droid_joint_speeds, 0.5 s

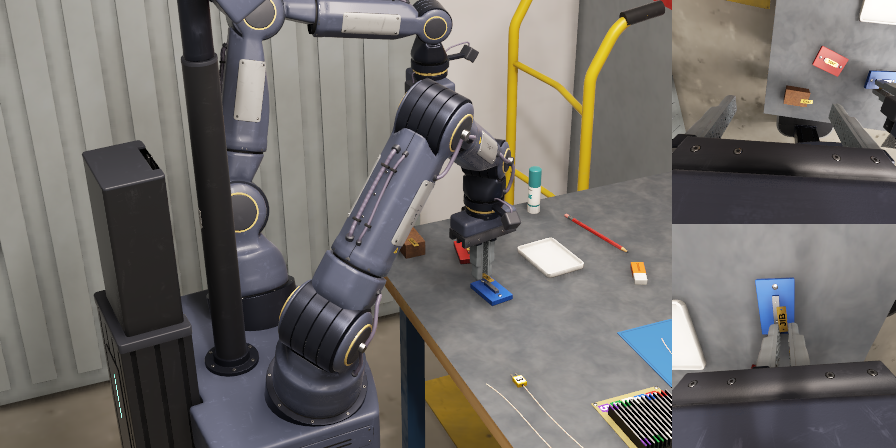R joints -32 43 -3 94 -18 55 126, 446 3 42, -1 0 -100, -99 -11 0, 10. L joints -10 17 0 85 -20 81 13, 462 227 211, 0 0 -100, 0 -100 0, 110. Torso joints 442. Camera -431 -1460 1108, 33 80 -49, 91 -40 -4

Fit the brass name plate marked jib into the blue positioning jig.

[0.02, 0.04, -0.02, -0.03, 0.02, -0.01, 0.04, 1.00, 0.00, 0.00, 0.00, 0.00, 0.00, 0.00, 0.00, 0.00, 0.000]
